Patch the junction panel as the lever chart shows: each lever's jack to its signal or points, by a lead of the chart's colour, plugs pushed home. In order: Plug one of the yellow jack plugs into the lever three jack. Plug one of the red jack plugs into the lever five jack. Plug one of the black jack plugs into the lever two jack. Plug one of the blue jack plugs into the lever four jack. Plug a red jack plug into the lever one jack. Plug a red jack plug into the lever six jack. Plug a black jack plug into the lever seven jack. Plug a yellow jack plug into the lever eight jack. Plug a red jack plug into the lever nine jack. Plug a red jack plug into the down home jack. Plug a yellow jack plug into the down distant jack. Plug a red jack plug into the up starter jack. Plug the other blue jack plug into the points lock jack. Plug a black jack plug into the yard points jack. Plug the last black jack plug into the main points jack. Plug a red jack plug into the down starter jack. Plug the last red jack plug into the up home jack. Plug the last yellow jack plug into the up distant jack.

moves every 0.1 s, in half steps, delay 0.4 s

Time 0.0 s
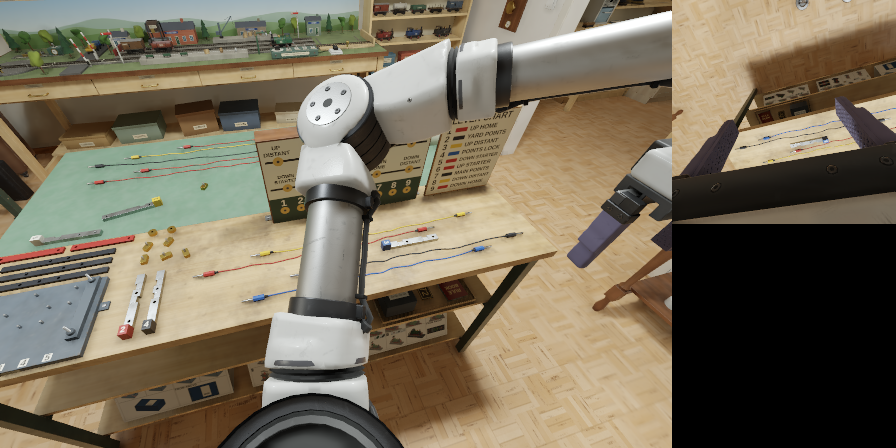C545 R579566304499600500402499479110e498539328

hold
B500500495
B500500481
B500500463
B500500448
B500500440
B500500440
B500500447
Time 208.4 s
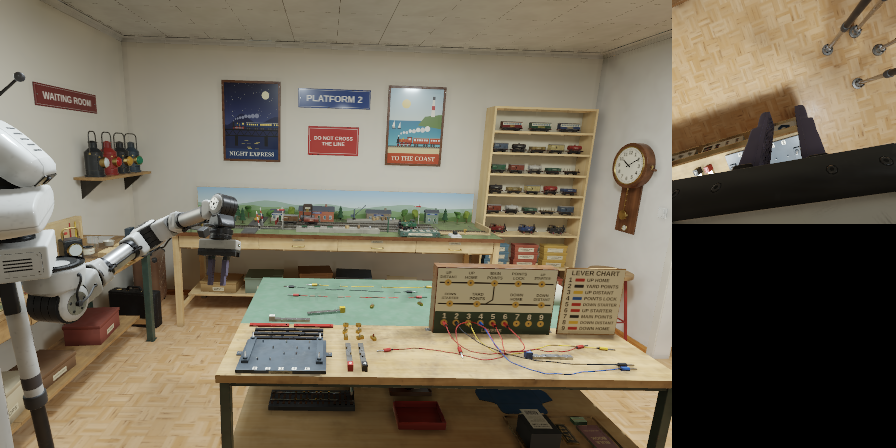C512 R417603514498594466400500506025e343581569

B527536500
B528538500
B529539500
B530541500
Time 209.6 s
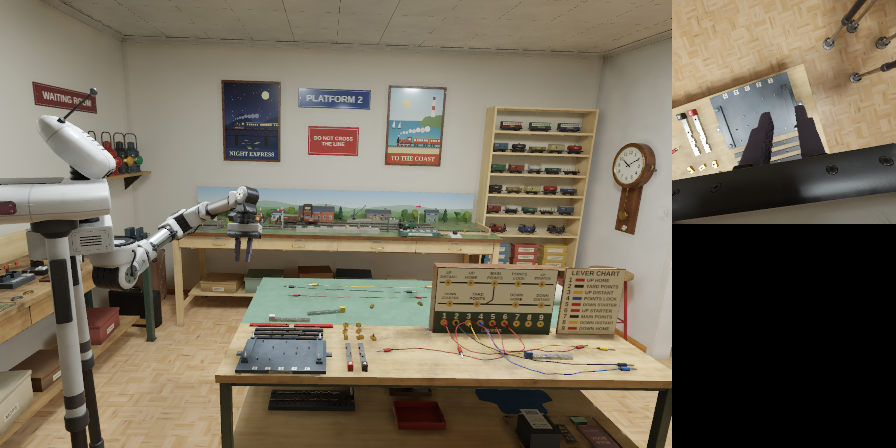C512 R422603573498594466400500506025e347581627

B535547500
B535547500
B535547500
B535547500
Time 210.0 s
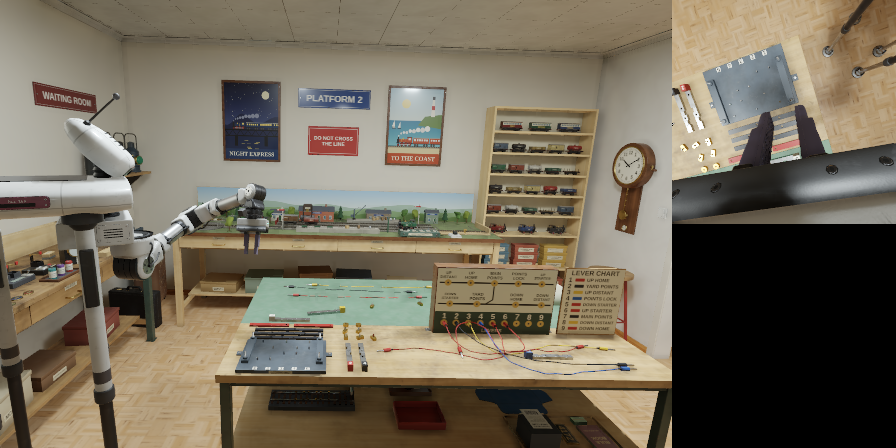C512 R424603598498594466400500506025e349581651

B535547500
B534547500
B534547500
B534546500
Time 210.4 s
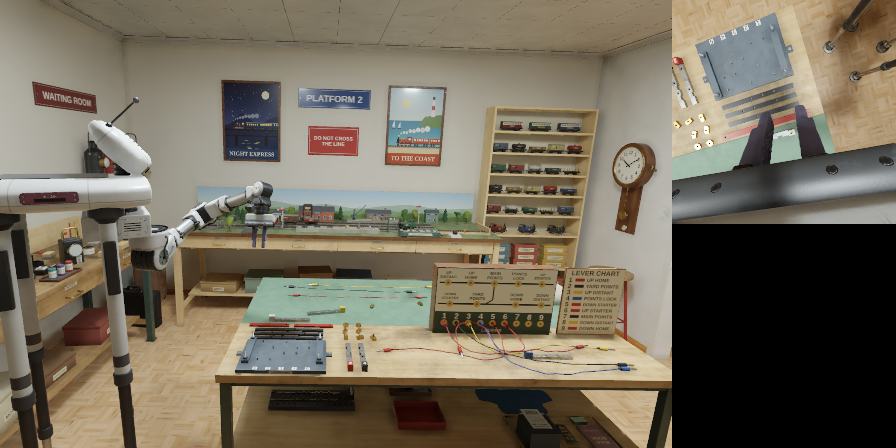C512 R426603622498594466400500506025e351581676

B533545500
B533544500
B532544500
B531543500
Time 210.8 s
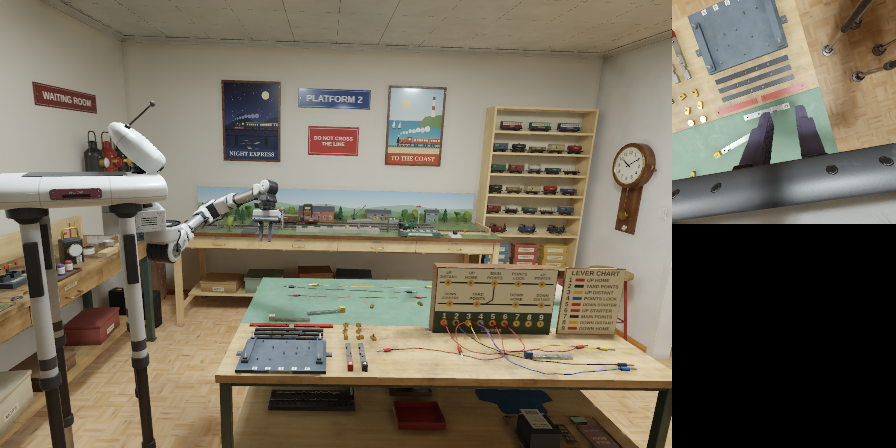C512 R428603647498594466400500506025e353581700

B530542500
B530540500
B529538499
B527537499
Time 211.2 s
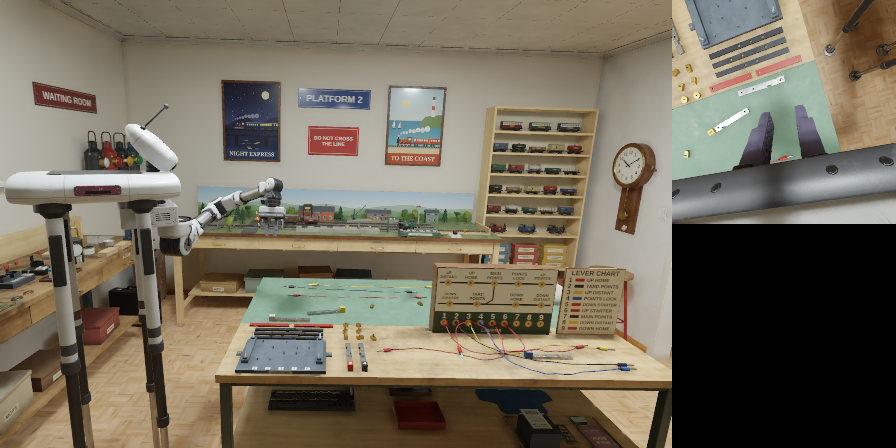C512 R430603670498594466400500506025e355581724

B526536500
B525534501
B524532500
B522531500
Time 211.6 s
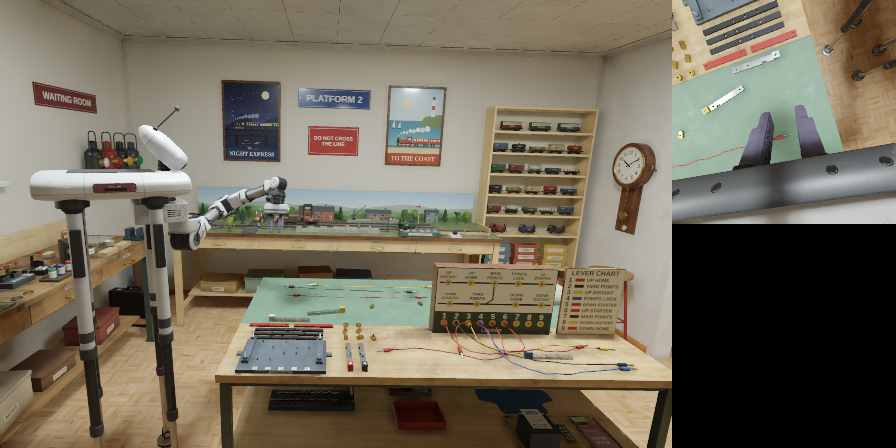C512 R431603689498594466400500506025e357581745

B521529500
B520527500
B518524500
B516522500
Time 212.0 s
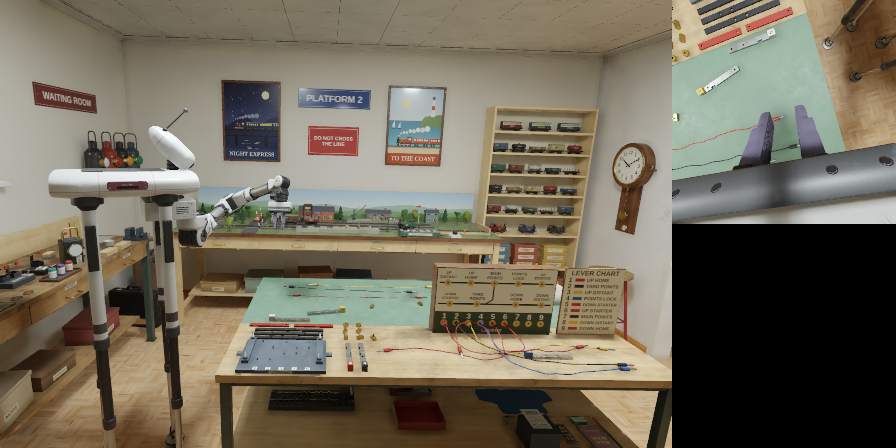C512 R433603707498594466400500506025e358581763

B515520500
B514519500
B512516500
B510514500
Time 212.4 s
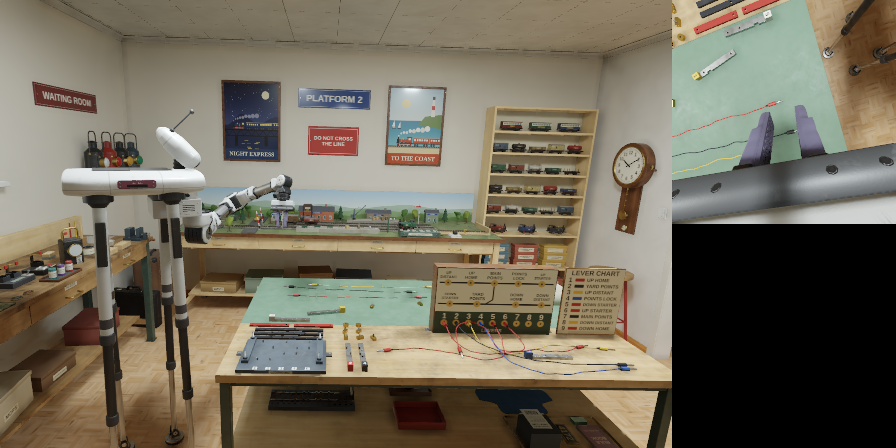C512 R434603722498594466400500506025e359581777

B508511500
B506509500
B505507500
B503504500
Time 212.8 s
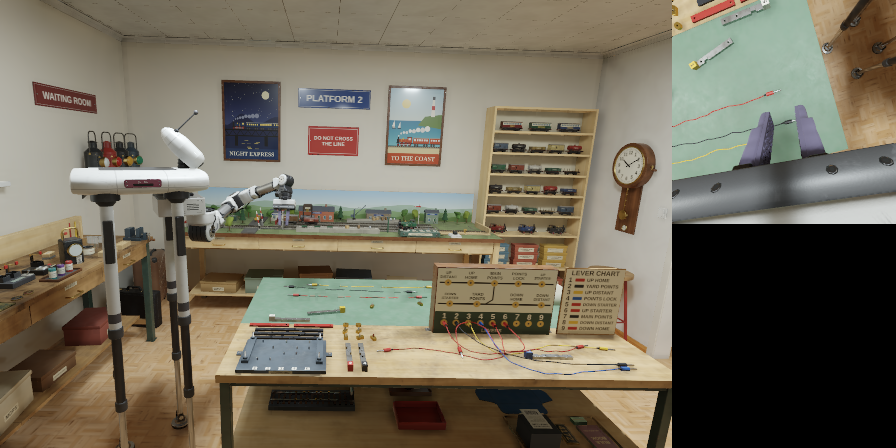C512 R435603732498594466400500506025e360581787

hold
hold
R500510500498508499518
R502526505496518501500
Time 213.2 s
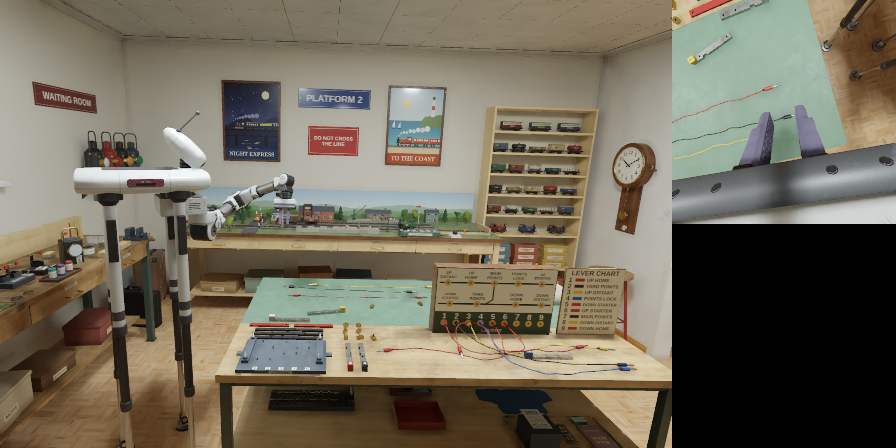C512 R435603736498594466400500506025e360581792

R507550509490530503500
R510570508486544503500e524546504
R509584510485552505500e525538501
R509588510485554505500e527516495
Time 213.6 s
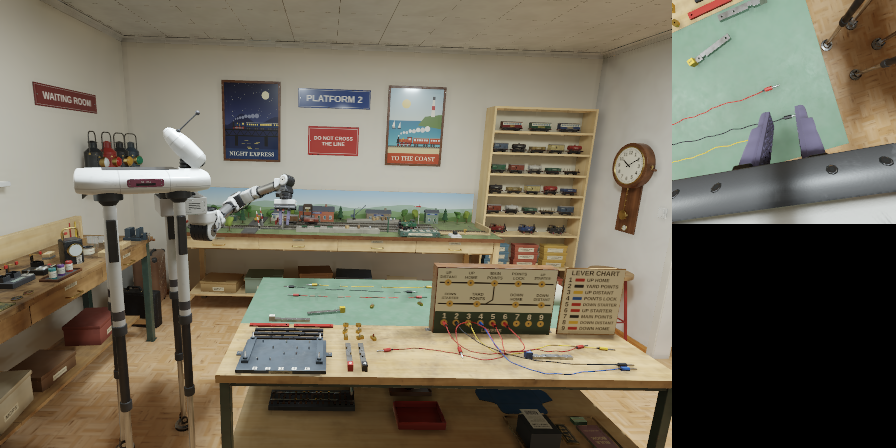C512 R435604736497594465401501510028e361582793

R509588510487554508500e534500489
R509588512488554509500e544500484
R509588512488554510500e552494478
R509588512490556511500e561488471
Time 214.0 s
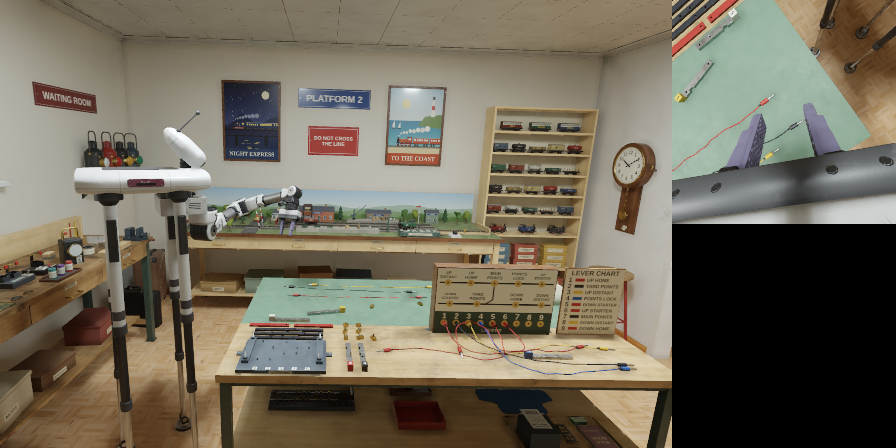C512 R437620738482589459409500541043e366591794

R509588512491556512500e569482463
R510590512491554512500e574496459
R510588512493554514500e578508454
R510590512495556513500e576534455
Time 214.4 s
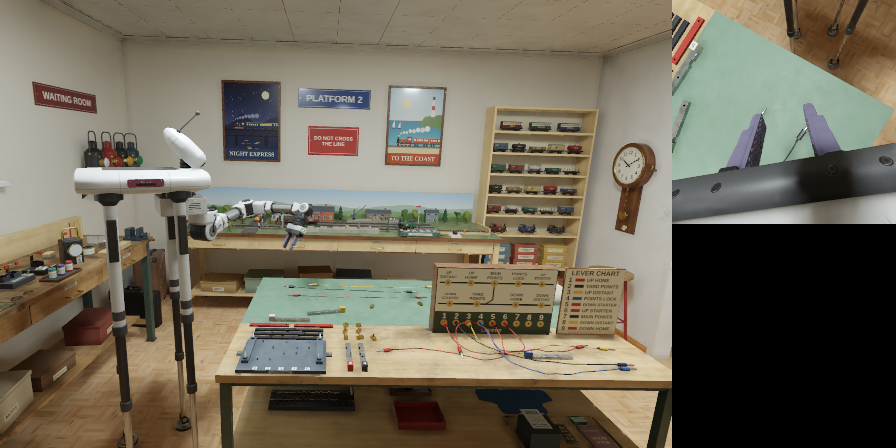C512 R438638741459583462432500573043e375591790

R512596515497554514500e572552454
R513604517498552512500
R516602521500542506500
R517592519501528503500
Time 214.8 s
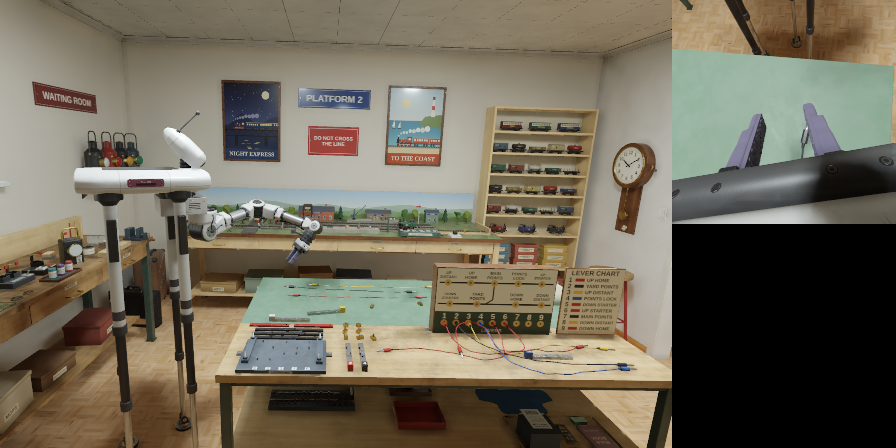C512 R440655743441577475461500592043e390591782

R514568516502516501500
R509542510501510498500
R505520504
hold
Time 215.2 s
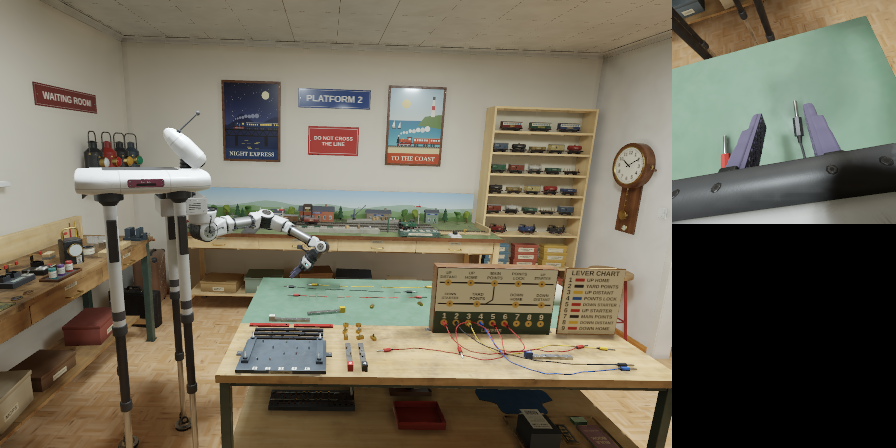C512 R443676747429571497497501600043e404603773

R500500500
hold
R500500500500500500479
R497504501500498500500
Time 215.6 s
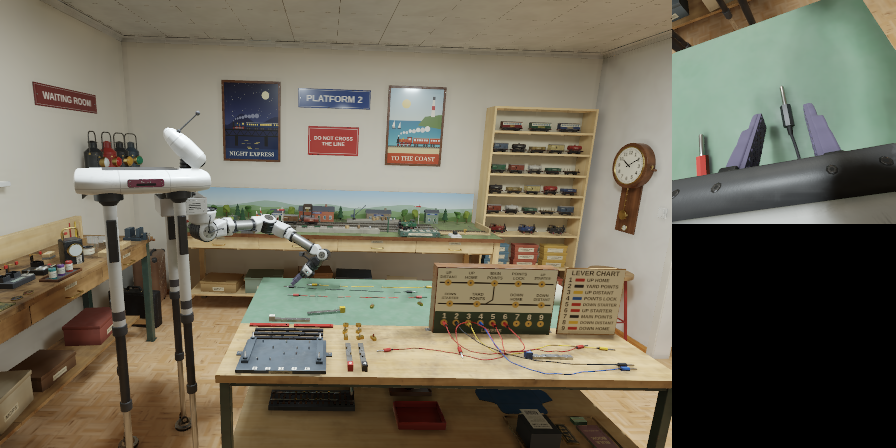C512 R445686749429570503505500600043e407609769

R495508502500496500500
R495508502500494500500
R496510501500494500500
R496510501500494500500
R494510500500494500500
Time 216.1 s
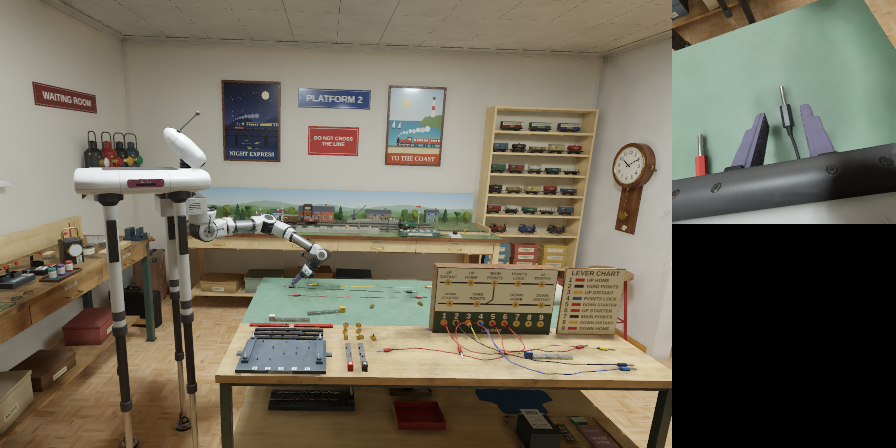C512 R445686750429571503504500600029e407609770

R496510501
R497512501
R500512500
R500512500
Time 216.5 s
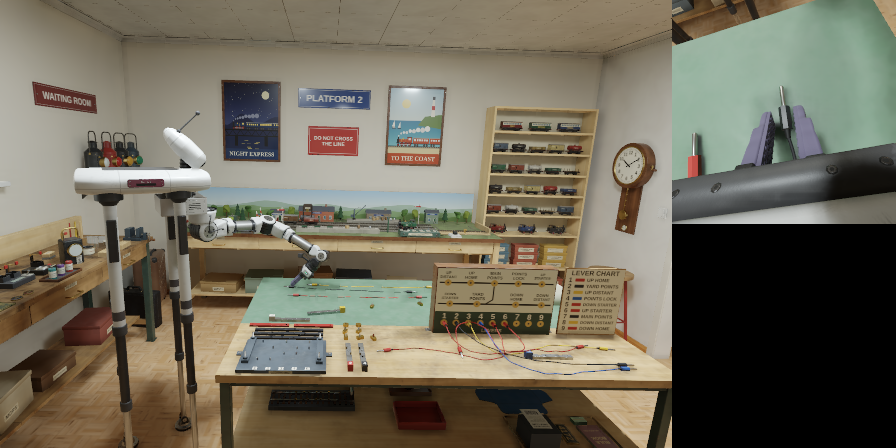C512 R444688750429571500500500600022e406611771

R500510500
R500512500
R500512500
R500500500
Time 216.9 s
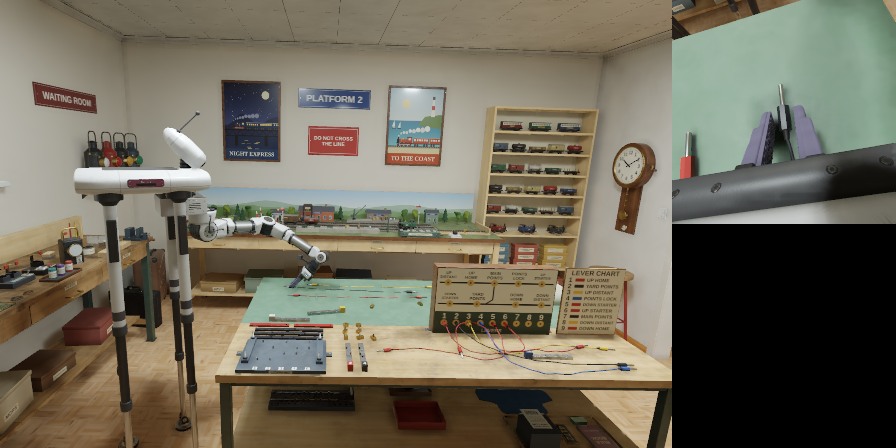C512 R443691750429571499499500600022e405612771

hold
hold
hold
hold
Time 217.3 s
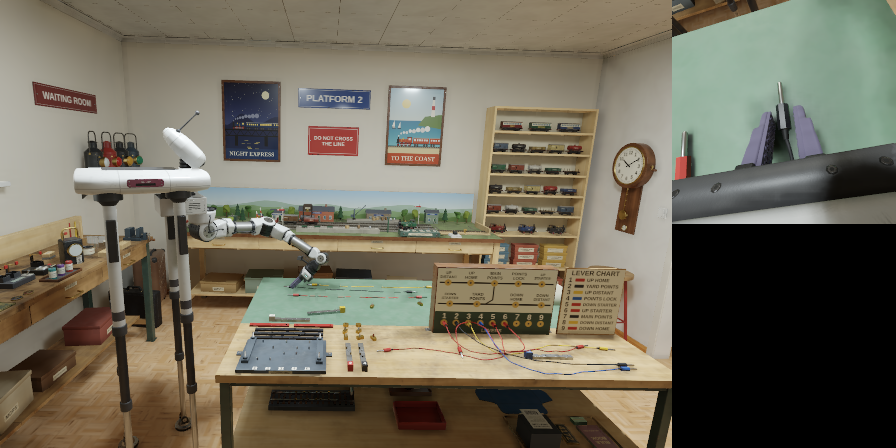C512 R443692750429570499499500600022e406613770

hold
R502498501500500500477
hold
hold
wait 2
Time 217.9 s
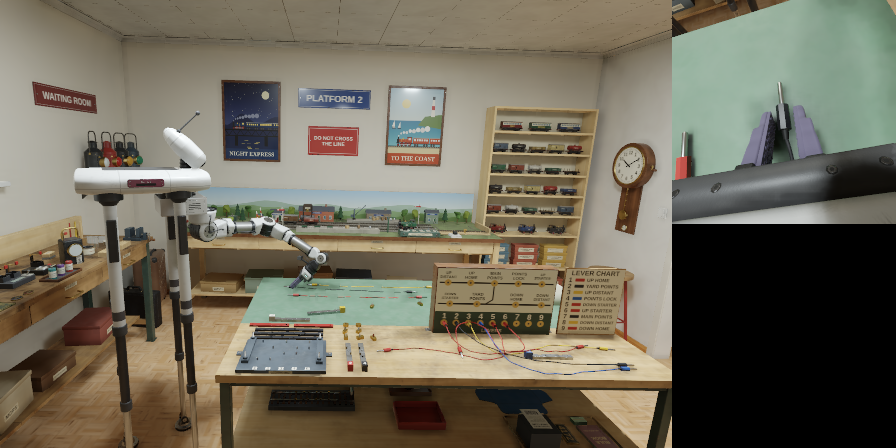C512 R443692750429571499499500600022e405613771

hold
hold
hold
hold
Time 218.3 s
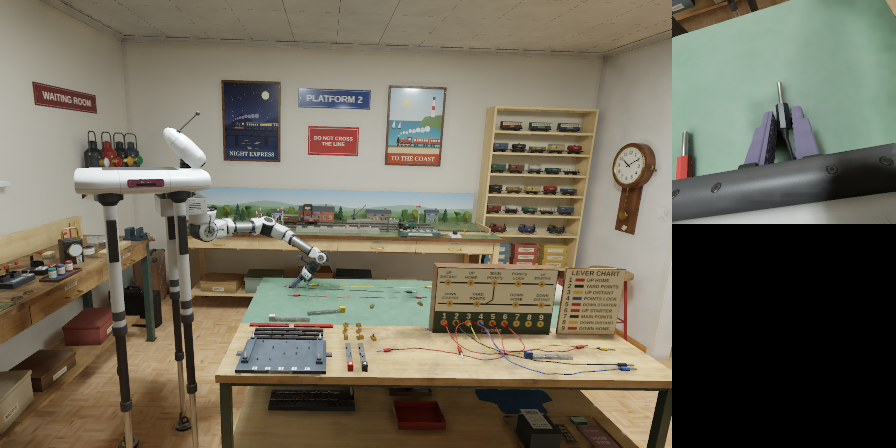C512 R443692750429571499499500600014e406613770

hold
hold
hold
R498500499
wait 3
R500482500
R500458500
R497422501500494500500
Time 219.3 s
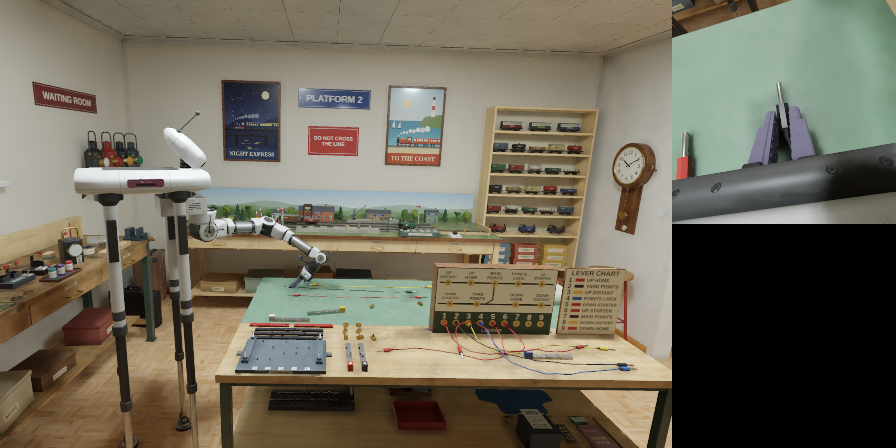C512 R443692750429571499499500600013e405613771

R494392500499486502500e481426519
R487374500501470504500e472408520
R483368500500454506500e459414526
R479366499497444508500e444426533
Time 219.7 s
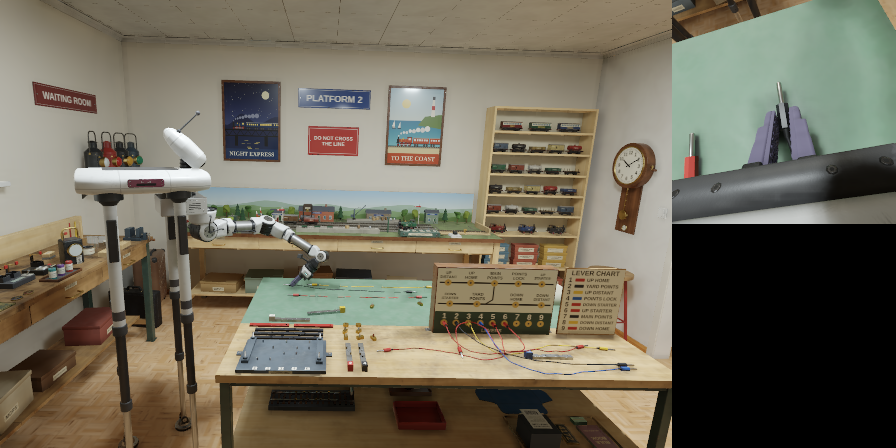C512 R443688750429571499499500600013e405610771

R479364499495442507500
R479366499495442507500
R479366499495442509500
R479366499493442508500
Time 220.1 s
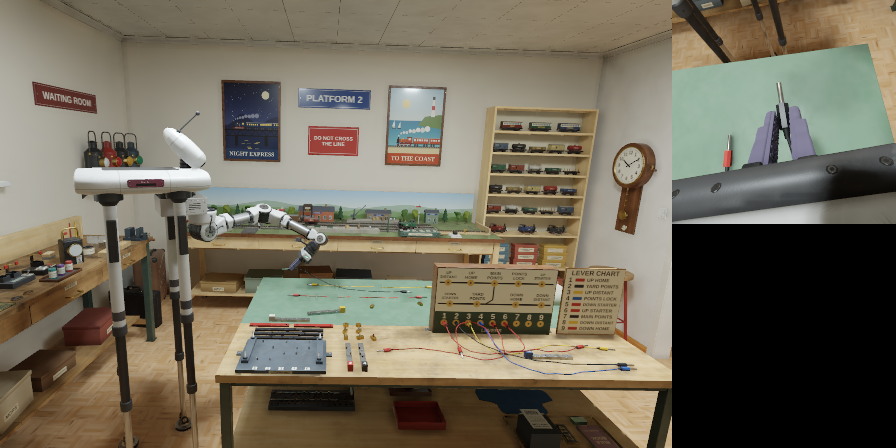C512 R441663750430570485479499598013e399594776

R479366499493444508500
R479364499490448509500e419458518
R481364500488452509500e424488524
R481366500487454508500e427508527
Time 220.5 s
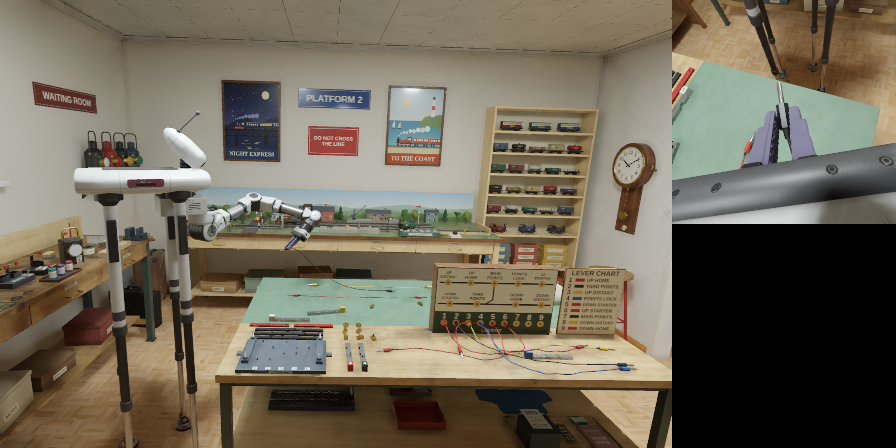C512 R436635749440566456441500580013e384580783

R480364501485454507500e432508522
R480362501481456506500e440510519
R480362501481460506500e450514516
R483364500479462505500e455510512
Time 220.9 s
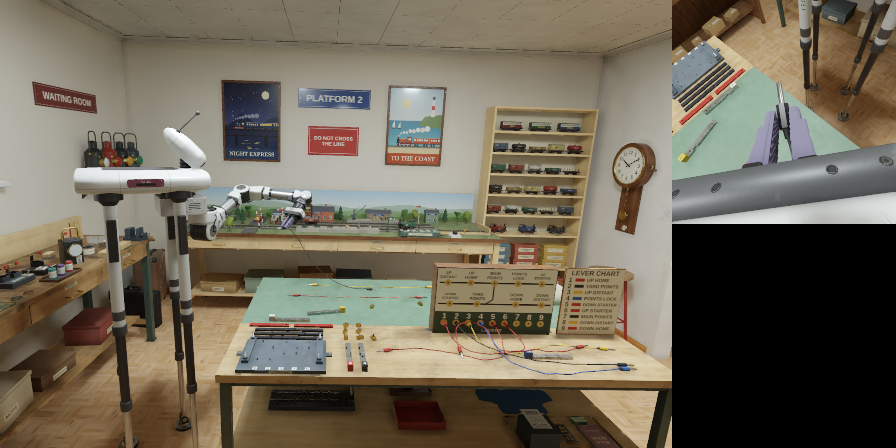C512 R432606749458561432415500553013e367571787

R483362500477464505500e459502507
R483360500475464504500e466504505
R482360502474466501500e468498501
R484362503473466499500e474496501
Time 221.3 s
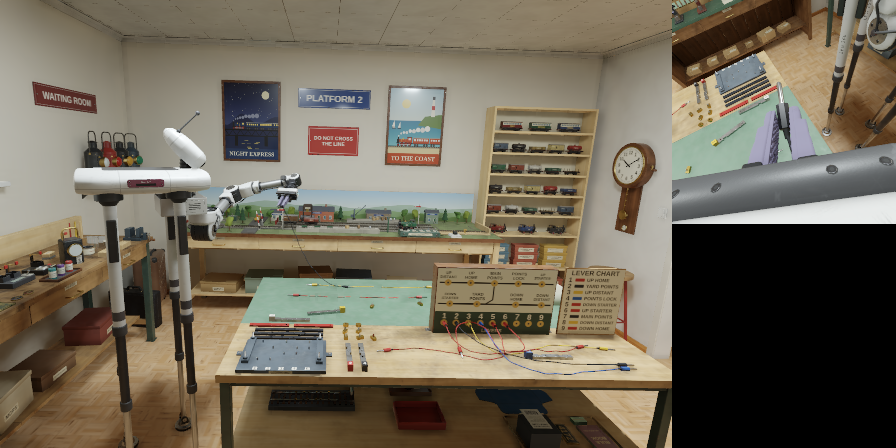C512 R428578748480551416403500524013e354573791

R484360503474466497500e469488497
R483360500474466495500e470482494
R483362500476466496500e476480491
R485376501479470494500e480480491
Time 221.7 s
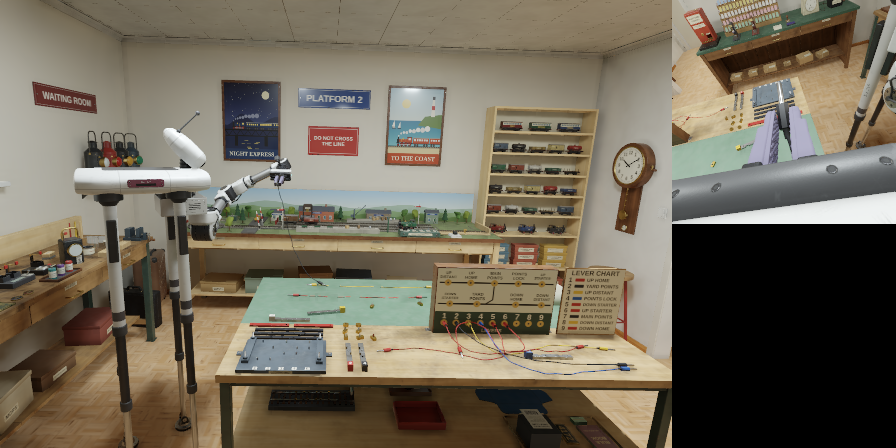C512 R425549748501537407400500498013e346572792

R488392504481474493500e489486494
R492422504485482495500e495492496
R497452503489488496500
R499478502
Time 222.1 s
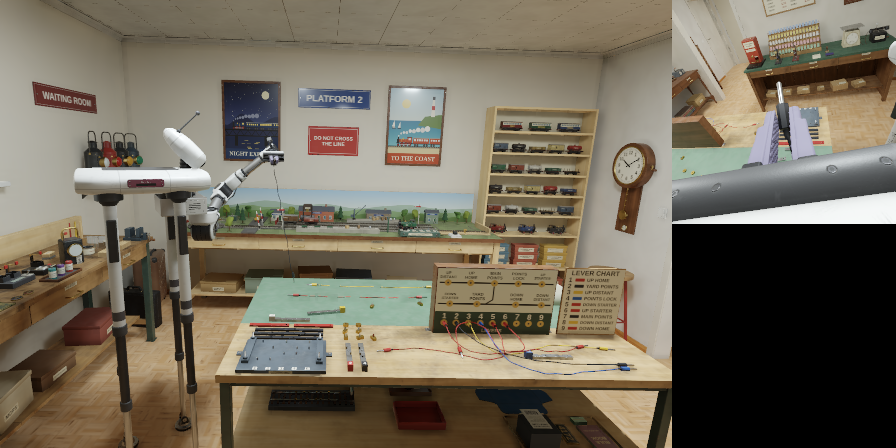C512 R421520748525521405403500474013e341568790

hold
hold
hold
R500500500
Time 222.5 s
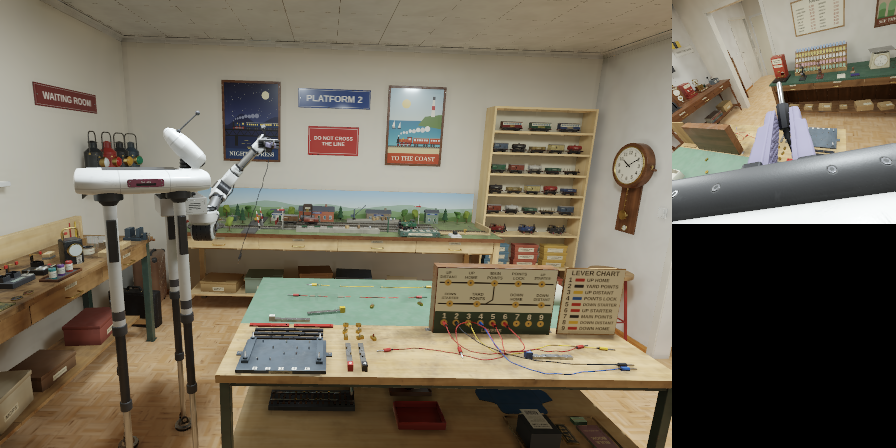C512 R420503748539510408408500461013e339565789

hold
hold
hold
hold
